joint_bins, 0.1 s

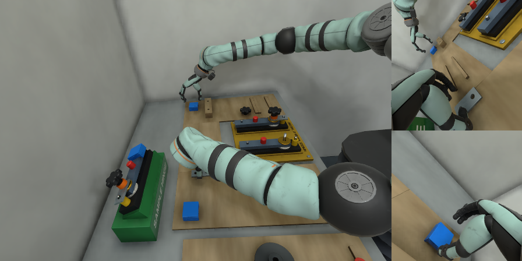R joints 49 68 -38 65 88 -56 22, 618 -494 52, 0 0 -100, 100 -5 0, 53, tips 13 6 105, 20 72 105, 5 73 105. L joints 81 6 -58 36 112 -67 -39, 583 -105 21, 5 0 -100, -2 100 0, 23, tips 13 -15 90, 14 -64 91, 5 -37 63. Torso joints 221. Base. Camera 533 331 501, 9 -79 -60, -99 -2 -11

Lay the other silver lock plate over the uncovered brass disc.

122 120 148 128 119 117 127 171 128 128 128 128 128 128 128 128 128 128 128 128 129 128 128 129 73 128 128 128 128 128 128 128 128 128 128 128 128 128
